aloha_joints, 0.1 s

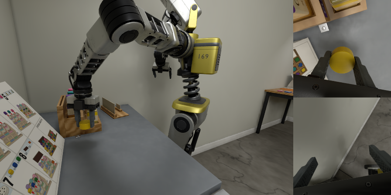R joints 143 -7 -132 135 -60 67 0, 255 -164 253, 12 -64 -76, -98 -19 0, 110. L joints 69 95 -99 108 82 -61 -45, 290 477 87, 0 0 -100, -86 -51 0, 46. Torso joints 486. Base. Camera -195 779 344, 51 -82 -25, -84 -54 4
[1.198, 1.658, -1.725, 1.879, 1.429, -1.062, -0.784, 0.42, 2.489, -0.125, -2.300, 2.350, -1.041, 1.171, -0.002, 1.00, 0.486, 0.000, 0.000, 0.000]

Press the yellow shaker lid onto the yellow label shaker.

[1.253, 1.632, -1.628, 1.941, 1.449, -1.217, -0.712, 0.33, 2.489, -0.124, -2.300, 2.350, -1.042, 1.171, -0.003, 1.00, 0.486, 0.000, 0.000, 0.000]
